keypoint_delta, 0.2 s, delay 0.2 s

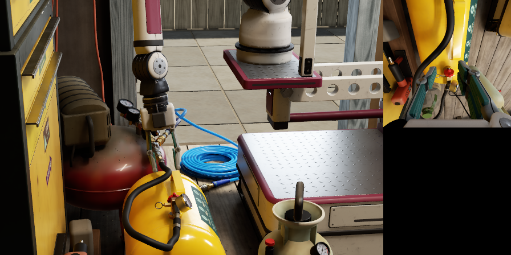R -63 639 1480, 15 97 -17, 98 -13 12, 44. Camera 1015, 0 34 94, 100 0 0

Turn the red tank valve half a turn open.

R503516466501499496501499498
